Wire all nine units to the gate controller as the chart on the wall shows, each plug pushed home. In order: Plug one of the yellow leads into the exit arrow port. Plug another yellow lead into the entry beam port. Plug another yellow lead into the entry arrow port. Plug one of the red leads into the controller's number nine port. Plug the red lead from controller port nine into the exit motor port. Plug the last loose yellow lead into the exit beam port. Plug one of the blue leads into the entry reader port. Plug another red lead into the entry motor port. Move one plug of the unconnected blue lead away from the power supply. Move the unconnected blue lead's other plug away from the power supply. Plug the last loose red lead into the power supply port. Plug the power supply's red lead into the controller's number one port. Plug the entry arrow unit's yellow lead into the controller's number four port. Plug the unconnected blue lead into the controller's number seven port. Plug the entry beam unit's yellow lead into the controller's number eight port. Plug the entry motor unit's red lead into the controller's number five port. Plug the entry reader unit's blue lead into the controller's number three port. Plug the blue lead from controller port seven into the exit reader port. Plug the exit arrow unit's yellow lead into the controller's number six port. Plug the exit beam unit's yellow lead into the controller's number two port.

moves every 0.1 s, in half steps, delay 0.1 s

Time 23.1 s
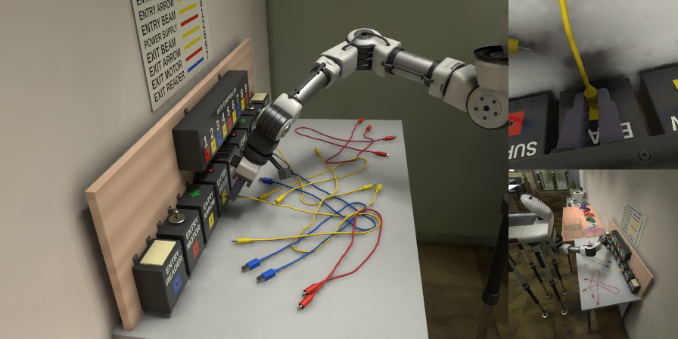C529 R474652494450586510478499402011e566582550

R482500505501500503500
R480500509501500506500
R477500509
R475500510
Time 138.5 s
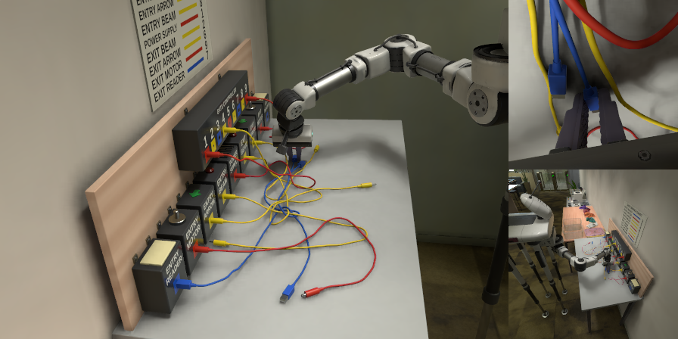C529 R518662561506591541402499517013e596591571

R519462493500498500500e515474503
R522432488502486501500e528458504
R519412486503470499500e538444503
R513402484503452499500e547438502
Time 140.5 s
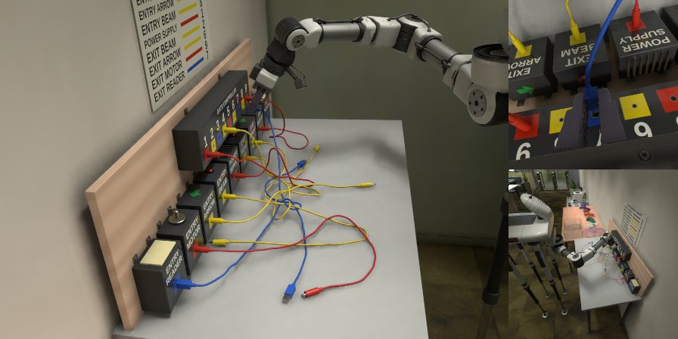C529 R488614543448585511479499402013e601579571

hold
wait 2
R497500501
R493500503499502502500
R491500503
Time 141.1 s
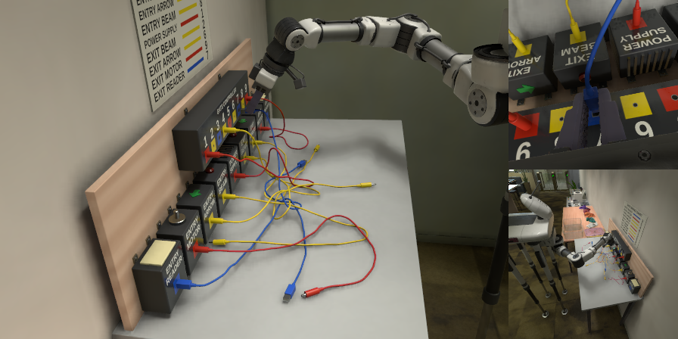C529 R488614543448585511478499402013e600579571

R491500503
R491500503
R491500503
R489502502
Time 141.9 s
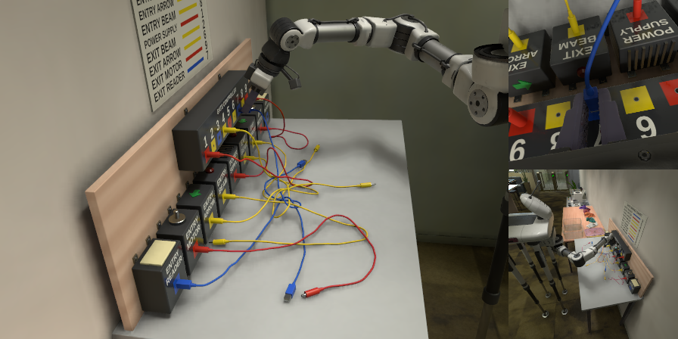C529 R485613543448585511478499403013e598578570

R480504506
R477504506501500506500
R474506507
R473506509503500507500
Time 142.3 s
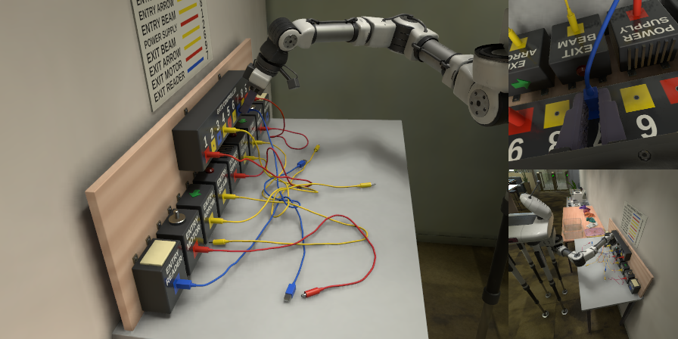C529 R484613544448585511478499403013e597579569

R473506509
R473506509500500507500
R473506509500500507500
R494504501500500500500
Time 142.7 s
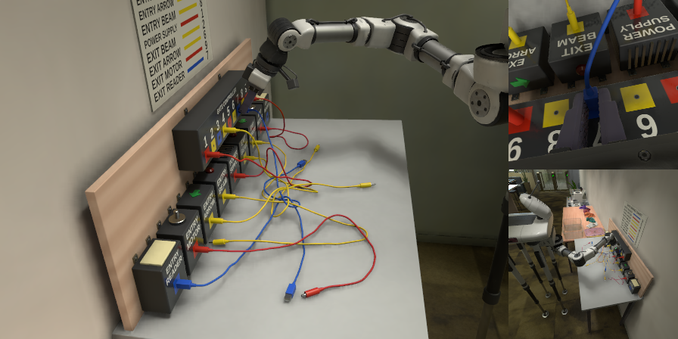C529 R484614544448585511478499402013e597579569

R494504501502500501500
hold
hold
R492504502
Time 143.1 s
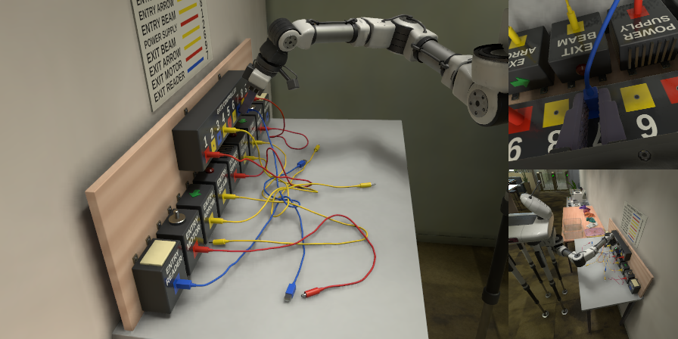C529 R484614544448584512478500402013e597579570

hold
R492502502500500504500
R494502501
R497502501501500503515
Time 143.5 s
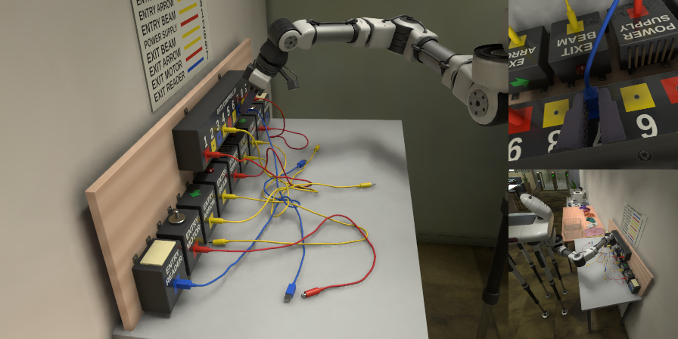C529 R484614544447584511478499402013e598579570

hold
hold
hold
R504494498
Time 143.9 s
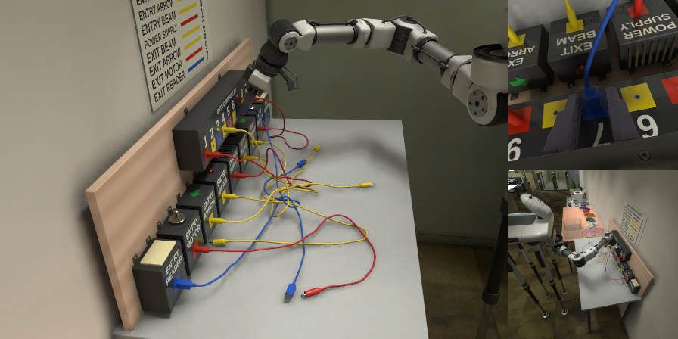C529 R483614544446584512478500402028e598580570

R517482496
R538472493
R566468486498502499500e553478510
R589472476e570480514
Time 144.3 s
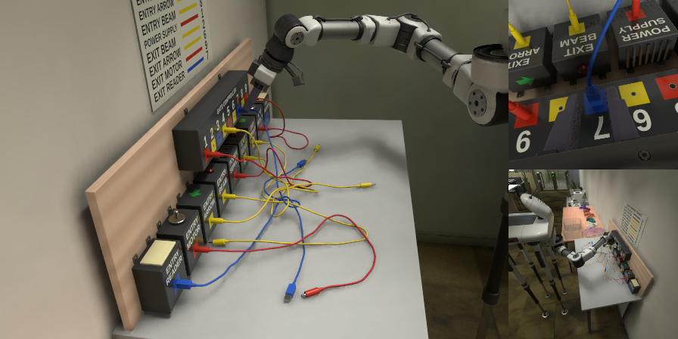C529 R491609542446584512478499403028e604577571

R603486466500504500500e577486514
R593504448500506500500e559486507
R558518421498506499500e516482498
R520528399498506499500
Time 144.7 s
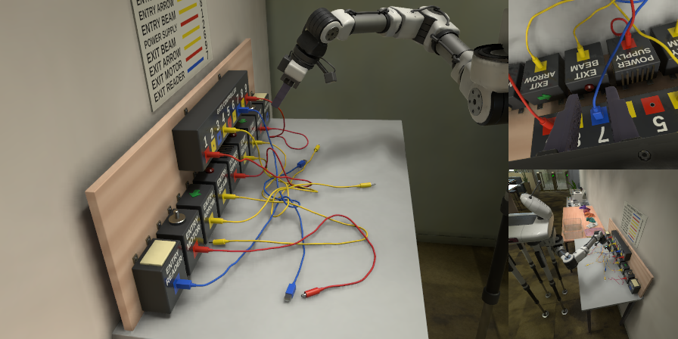C529 R508609532446583514474499403028e615573573

R489532388498508499500
R472534389500508500500e399478465
R463534391500508500500e391478456
R461534394500508500479e390484448
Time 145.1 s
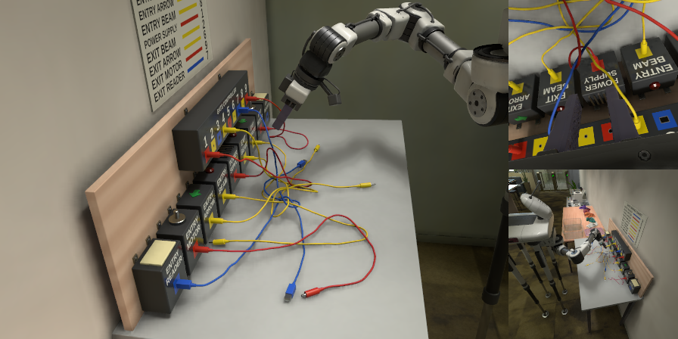C529 R504616508448584516469499405028e595569566

R458534395500508500500e390488438
R458538395500508500500e391498432
R458540395500508500500e396506428
R457542396500506500500e402512423
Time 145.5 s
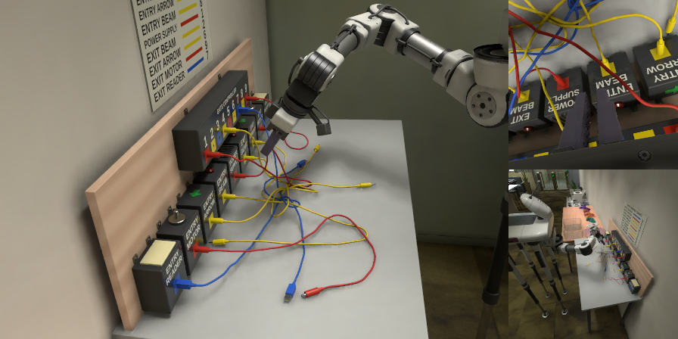C529 R495624486449584519463499407003e572568552

R458544399500506500500e408518417
R457548401499506502500e418524416
R457556404499506502500e425532413
R459566416e435542420
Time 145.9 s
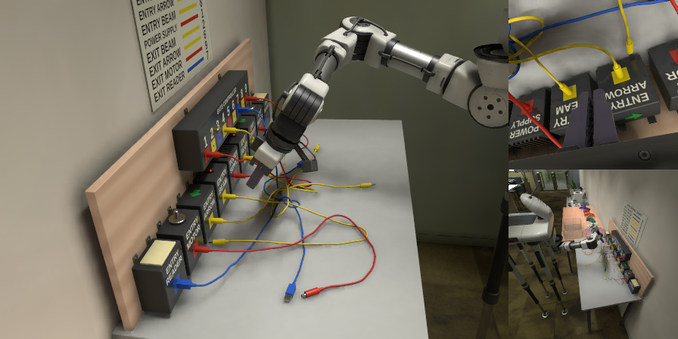C529 R486634465450584521458498409003e554573534

R462584440500502500500e450548437
R460592467500502500524e464554456
R447582494e477552473
R437560509e485542483
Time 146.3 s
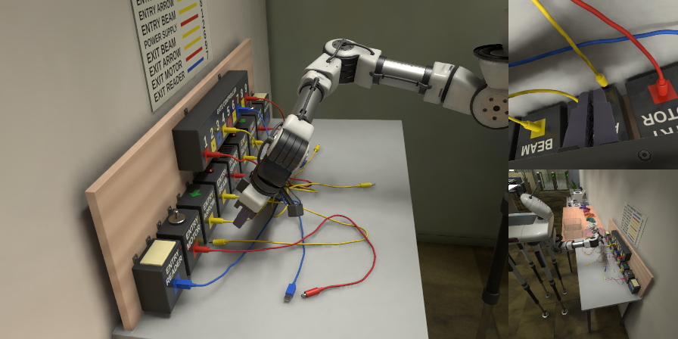C529 R477651457451584522457499410006e546584523

R445532515e493526493
R462512511e496512495
R481502507
R493500503
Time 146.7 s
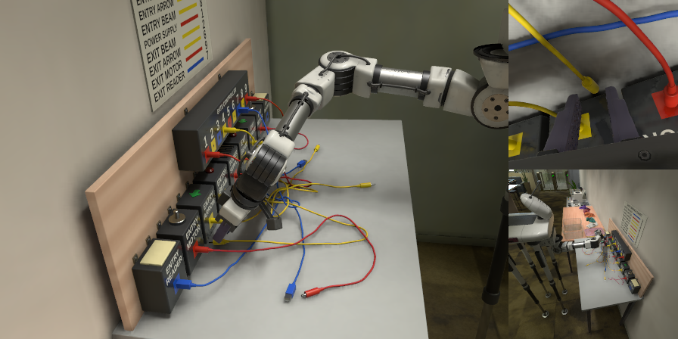C529 R468656459451584522457498410027e544587521

hold
hold
R499506502495492490500
R499512502490482479500
R500520504489478474500
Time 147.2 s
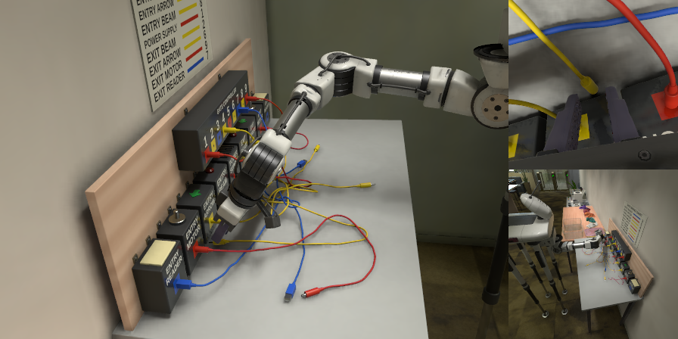C529 R468656459454587518460498408027e544588521

R498524503491478473500
R496522502495486482500
R497516501
R496510502500498500472
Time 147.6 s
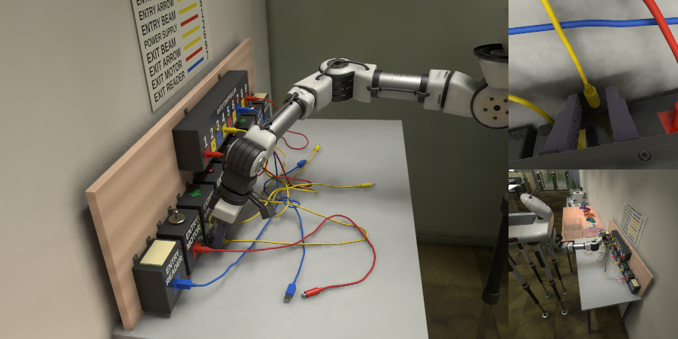C529 R468661460465593508472498404027e545593524

R496506502500500500500
hold
hold
hold
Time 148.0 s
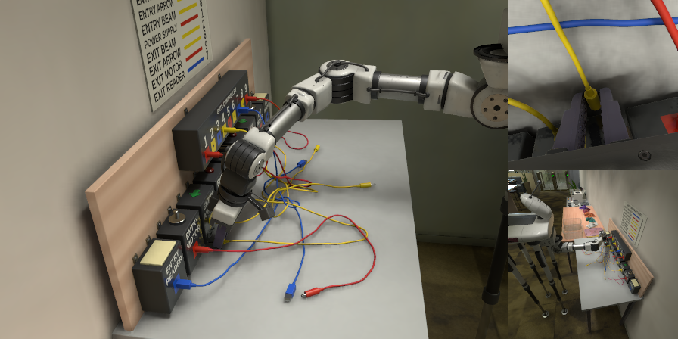C529 R467661460466594508472498404011e545593524

hold
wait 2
R520494494e505490508
R541484488e509480515
R554454487e511464516
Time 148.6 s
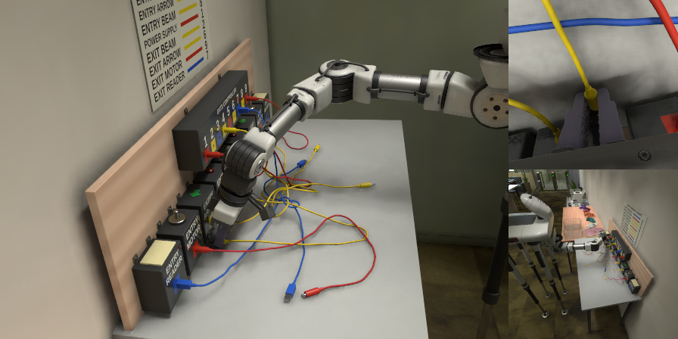C529 R470661459465593508472498404011e546591525

R556422486502500501500e516450520
R559400486501500503500e520438520
R561392487501500503500e522436517
R559388493502498504500e527432517
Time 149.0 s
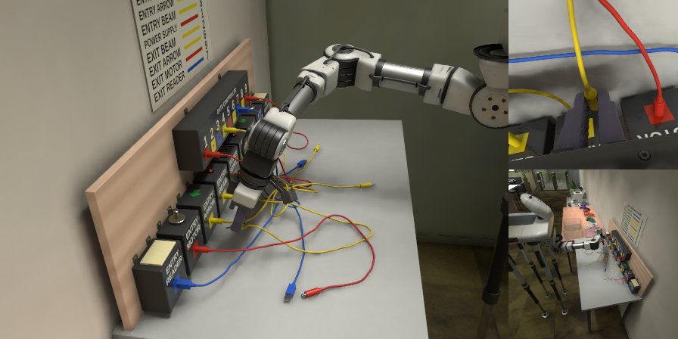C529 R482644456463593508472498404011e550580529

R558392506502498504500e533436523
R554408542502498504500e548448548
R544428579501498506500e565464573
R532454609501498506500e578482589
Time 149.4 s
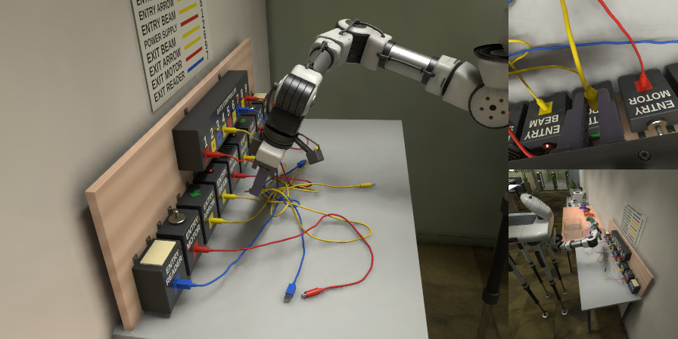C529 R494624461460591509474499403011e560569539

R523472622501500506500e586496589
R519482626501500506500e591504585
R517484625503498507500e595506578
R519484626503498507500e598510570
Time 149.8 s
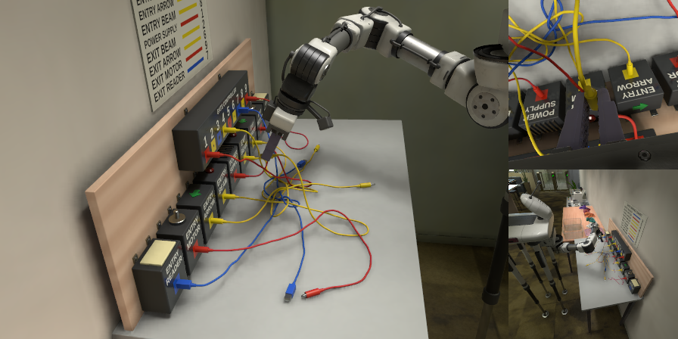C529 R499618486455589510475498403011e578569557

R519484626501498506500e599520564
R517482625501498506500e599524557
R518482623503498507500e598524547
R518484623e594526539
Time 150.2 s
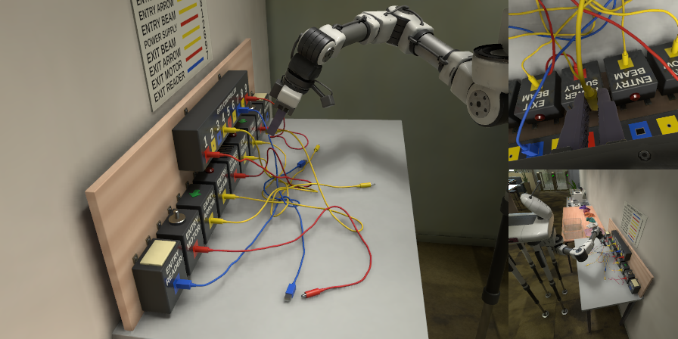C529 R503614512451587510477498403011e599573569

R517486625502498504500e588526530
R504488626501498506500e573530523
R487492620e551528516
R460504603501500503500e504522505
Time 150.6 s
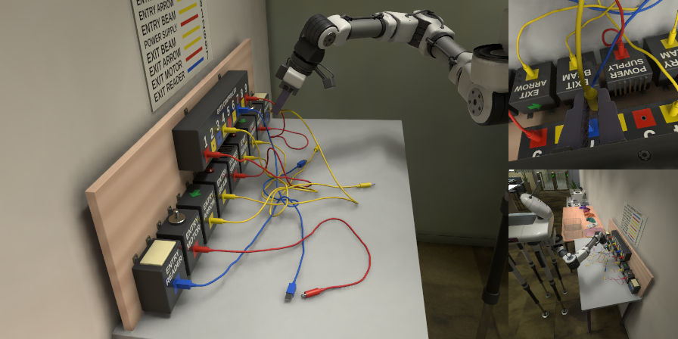C529 R505611539447584511478499402011e615579574

R437514579e472518499
R435516549e458512495
R449512524502500501500
R472504506
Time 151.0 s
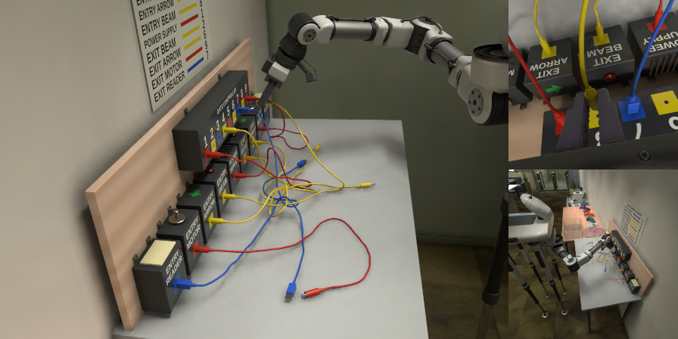C529 R493613553447584510478499402011e608582573

hold
hold
hold
R500502500
R496502502
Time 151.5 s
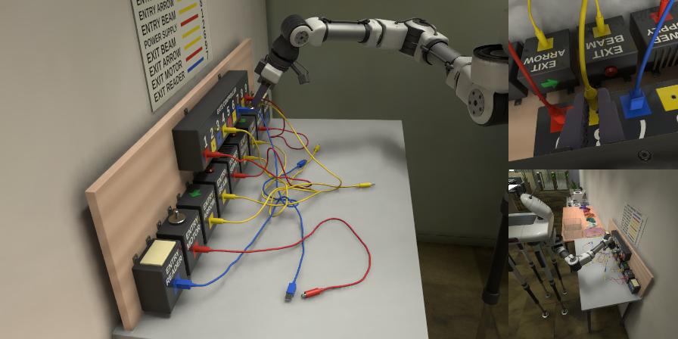C529 R491613554447584511478499402011e607582573

R493500503502502501500
R492500502
R490500501
R489500502
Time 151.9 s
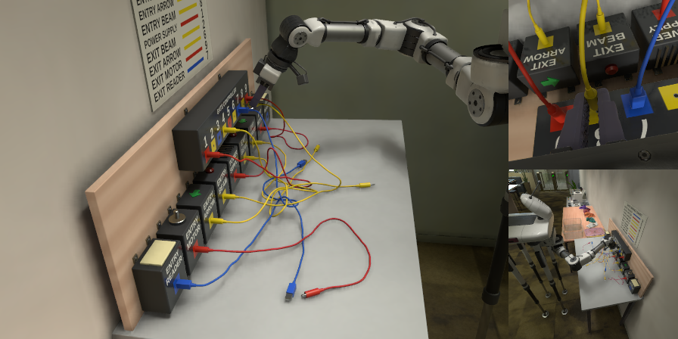C529 R490614554446583512478500403011e606583573

R489500502
R489500502
R488500504
R485500505
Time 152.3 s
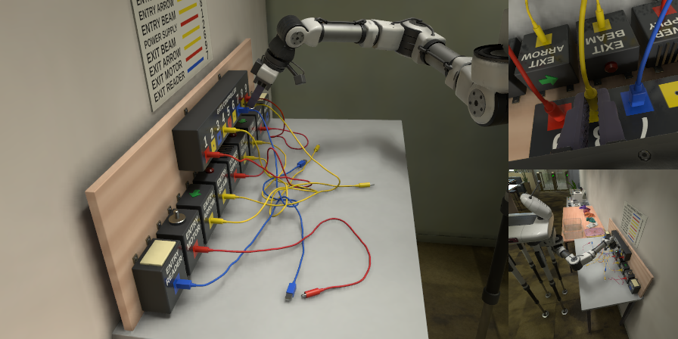C529 R488614555447584512478500403011e604583572

R485502505501500503500
R483502504
R480502506501500506500
R477504506
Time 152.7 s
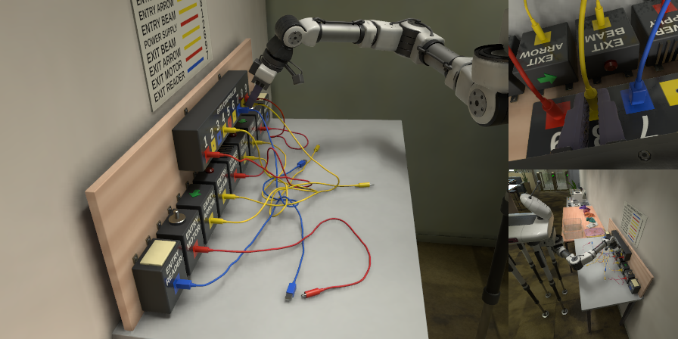C529 R487613555447584512478500403011e603583572

R474504507
R477504506501500506500
R474504507
R474504507502500508500
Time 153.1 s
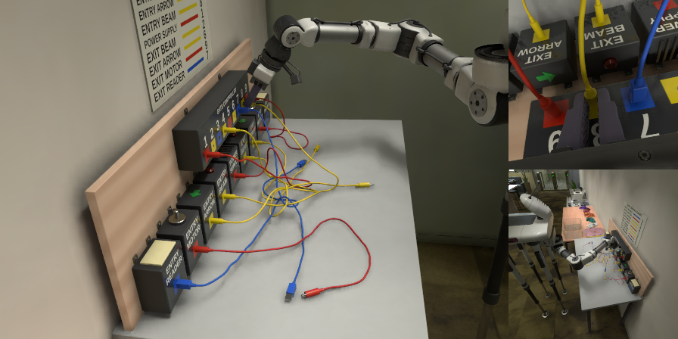C529 R486614555447584512478500402011e602583572

hold
hold
R488502504501500503500e500498500
R502500501500500500517e509490501
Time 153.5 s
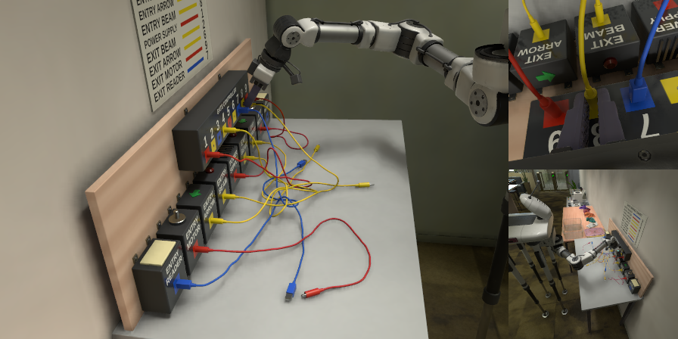C529 R486614555447584512478500402011e602583572

R503500499500500500500
R503500499
hold
hold
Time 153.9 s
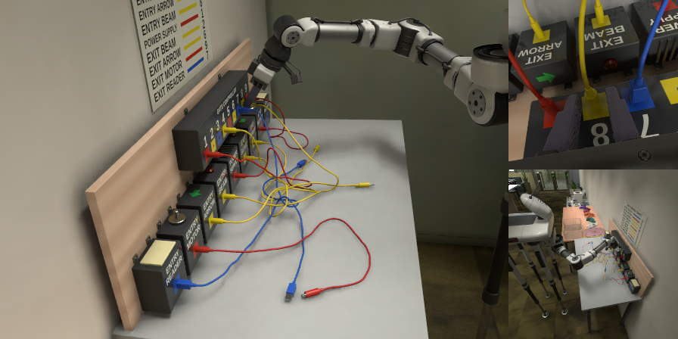C529 R487614555447584512478500402028e603582572

hold
R503496499
R514486497
R530474493
R559470486500498500500
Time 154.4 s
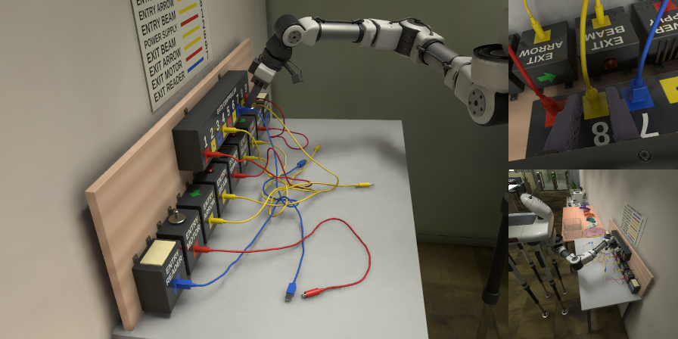C529 R489612555447584512478500402028e606581573

R585472479e569488511
R602486468498494499500e585494512
R603502455498492499500e586504510
R584518428500490500500e562510507
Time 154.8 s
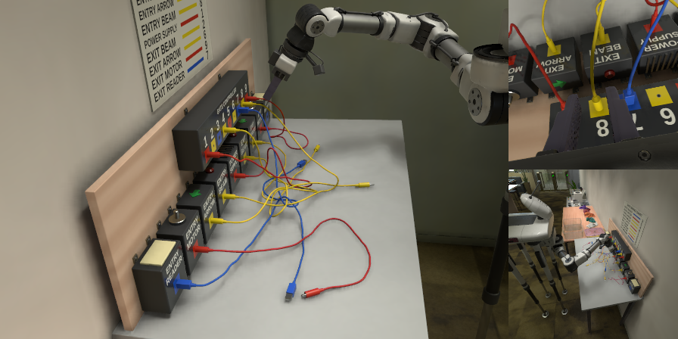C529 R506608549447584510481499402028e622580575

R557528404500490500500e525504502
R530532386500488500500e487496499
R512532382498486499500e459494497
R505532382498486499500e442492494
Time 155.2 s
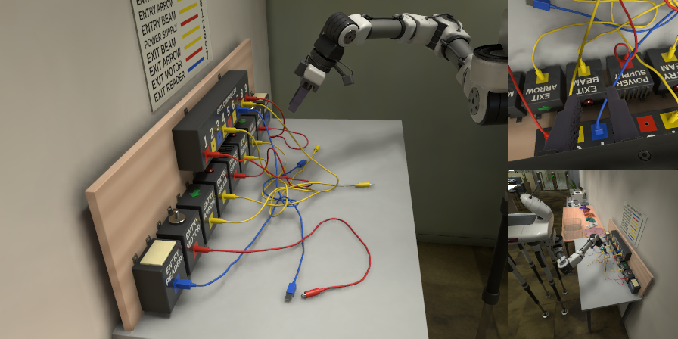C529 R517613529445584506488500401028e621580575

R503534381500486500500e432494492
R502534380499486502500e425494487
R500532381499486502500e416490479
R502532382500486500500e411490476
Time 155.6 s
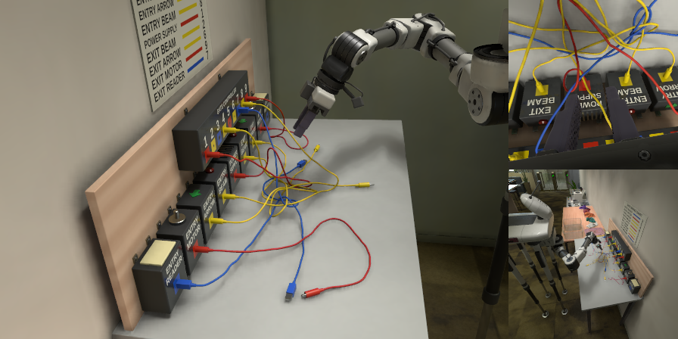C529 R517619507445583501497500400028e610579573

R500530381500484500500e403492466
R502532380499484502500e399492457
R500532381499486502500
R502532382499486502500
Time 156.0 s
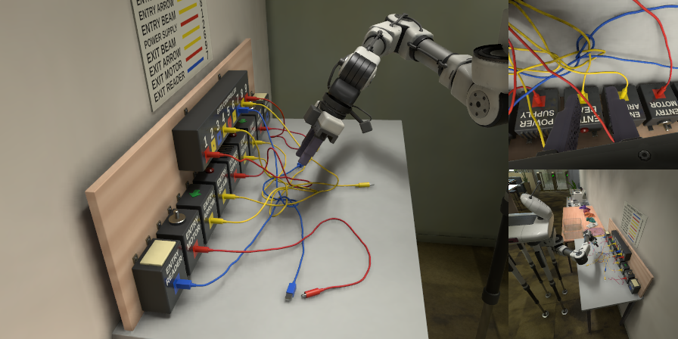C529 R518627479444583495509499400028e584576563

R502532382500486500500e397502431
R502532382500486500500e401502422
R500532381499486502500e406506413
R502532382499488502500e412512408
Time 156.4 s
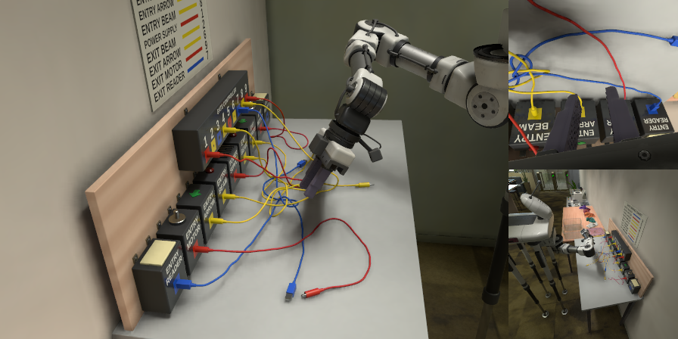C529 R518634454445583489519500402028e563577547

R502534382499488502500e419512400
R501538384500488500500e426520397
R502544390500490500500e436526397
R503556407499492502500e450536408
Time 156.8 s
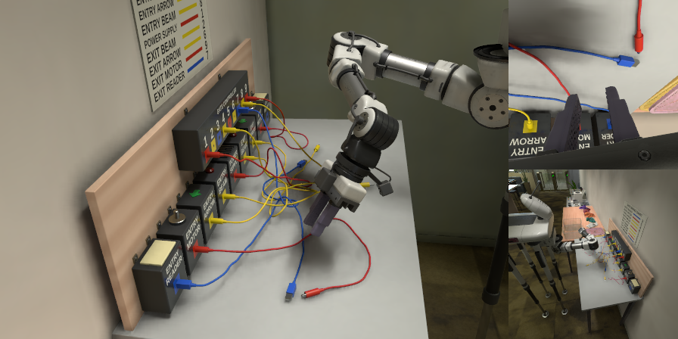C529 R518641430446583485527500404028e547581526

R502564427499494502500e463540428
R502558456e477536454
R501544479e488530478
R500524496500498500500e497516498
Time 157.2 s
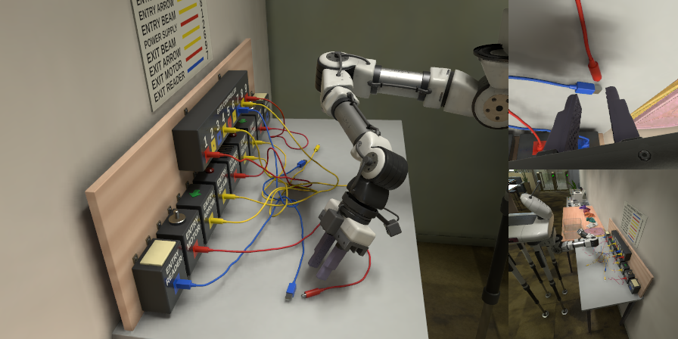C529 R518653416446582483530499404028e542588514

R500510500e500506504
Re501498503
hold
R498500499
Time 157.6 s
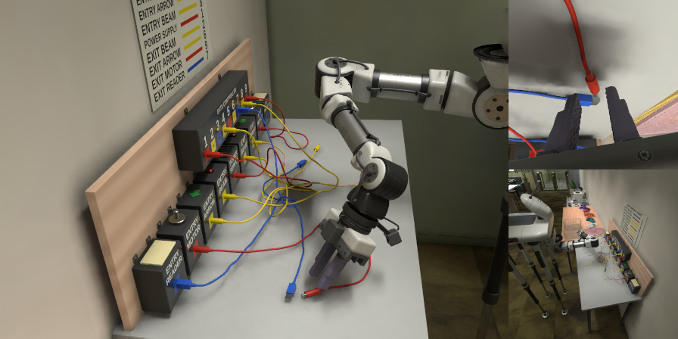C529 R518656416446582482530500405028e542589514

R495512497500498496500
R489526495500498493500
R489532495502498494500
R491528496
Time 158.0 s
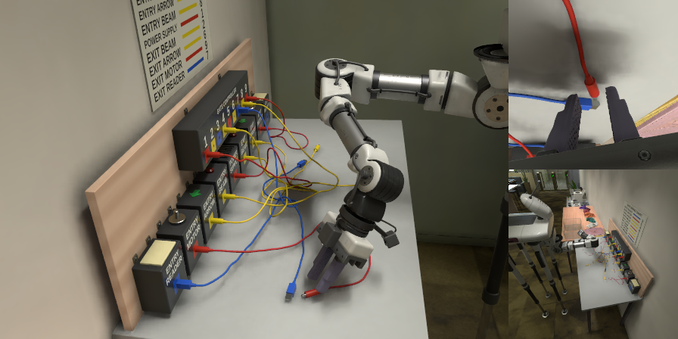C529 R517659415449584482531499405028e541592514

R495516497
hold
R500500500
R500500500500500500472
hold
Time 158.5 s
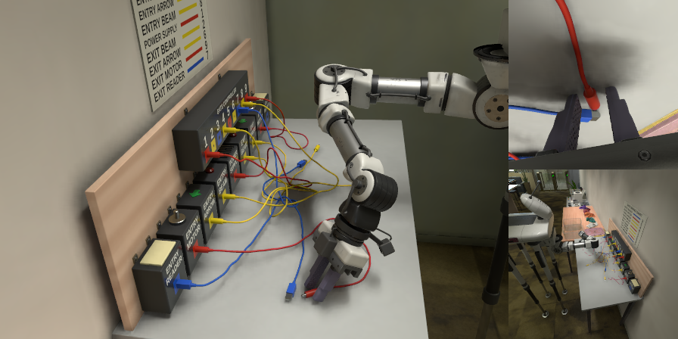C529 R516662415449584482532499405028e541593513

hold
hold
hold
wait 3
R503480502e502482504
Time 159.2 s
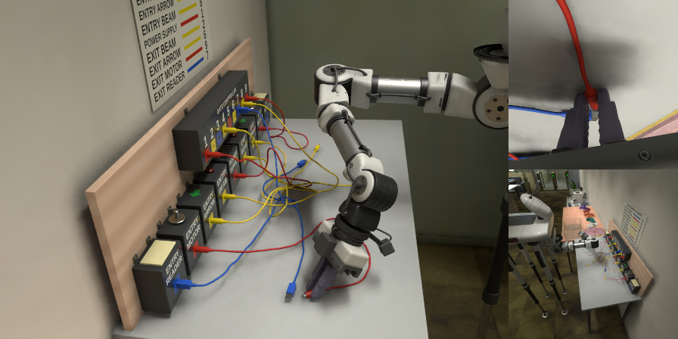C529 R516662415449584482532499405011e541593513

R507456504e505470508
R509426513500504500500e509456515
R510408525500508500500e515448524
R502406552500512500500e527446551
